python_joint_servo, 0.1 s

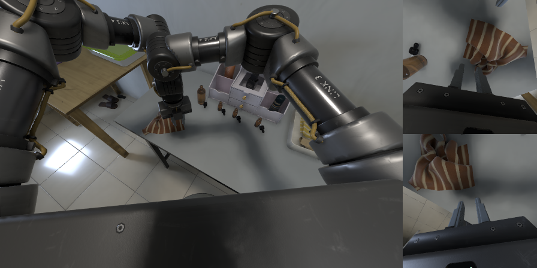R joints 99 -8 -98 87 -81 6 172, 475 59 94, 5 1 -100, 23 -97 1, 26. L joints 109 1 -128 72 -59 32 -4, 601 89 94, -5 -1 -100, -23 97 0, 26. Torso joints 623. Base. Head -5 58. Camera 121 -5 554, 53 -5 -85, -9 -100 0
right.servo_j([1.723, -0.142, -1.710, 1.524, -1.414, 0.103, 3.008])
right.gripper.move(0.026)
left.servo_j([1.897, 0.019, -2.237, 1.260, -1.031, 0.557, -0.072])
left.gripper.move(0.026)
torso.move(0.623)
base.move(0.000, 0.000, 0.000)
head.move(-0.089, 1.010)

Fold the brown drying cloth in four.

right.servo_j([1.719, -0.141, -1.724, 1.508, -1.398, 0.107, 2.987])
left.servo_j([1.895, 0.017, -2.242, 1.248, -1.031, 0.564, -0.080])
head.move(-0.090, 1.010)
